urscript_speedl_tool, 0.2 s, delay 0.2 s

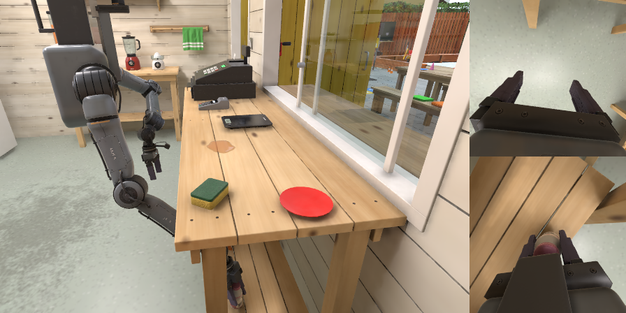R 3 907 699, 34 91 -24, -58 0 -81, 45. L -412 678 1235, 14 98 -14, -1 -14 -99, 94. Base. Camera 1312, 0 43 90, 100 1 0

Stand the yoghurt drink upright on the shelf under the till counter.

speedl(in_tool([-0.006, 0.001, 0.015, 0.00, 0.00, 0.00]), a=5) # right
rq_move(145) # right
speedl(in_tool([0.000, 0.000, 0.000, 0.00, 0.00, 0.00]), a=5) # left
rq_move(0) # left
set_base([0.000, 0.000, 0.00])
